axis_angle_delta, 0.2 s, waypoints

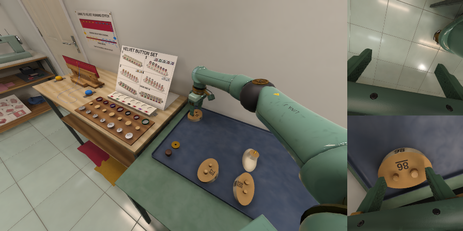R 645 -376 53, 0 1 -100, -42 91 1, 68. L 518 386 262, 0 0 -100, -78 -62 0, 110. Base. Camera 167 -33 523, 69 -29 -67, -39 -92 0

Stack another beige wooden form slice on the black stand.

right position: 0.2 0.2 -0.1; rotation: -0.43 -0.91 0.00 0.5
left position: 0.0 0.0 0.0
base: 0.0 0.0 0.0
